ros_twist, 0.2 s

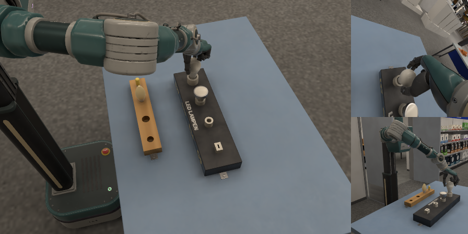R 562 -36 134, 0 0 -100, 63 77 0, 59, tips 15 10 125, 24 84 126, 6 84 125, -10 40 66, -21 39 59. Base. Camera 347 -770 874, 12 58 -81, 97 -23 -2

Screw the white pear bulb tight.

twist: {linear: {x: 0.003, y: -0.002, z: 0.000}, angular: {x: 0.00, y: -0.01, z: 0.72}}
gripper: {position: 0.059}
thumb: {thumb_x: 0.000, thumb_y: 0.000, thumb_z: 0.000}
index: {index_x: 0.000, index_y: 0.000, index_z: 0.000}
middle: {middle_x: 0.000, middle_y: 0.000, middle_z: 0.000}
ring: {ring_x: 0.000, ring_y: 0.000, ring_z: 0.000}
little: {little_x: 0.000, little_y: 0.000, little_z: 0.000}
cmd_vel: {linear: {x: 0.000, y: 0.000}, angular: {z: 0.00}}
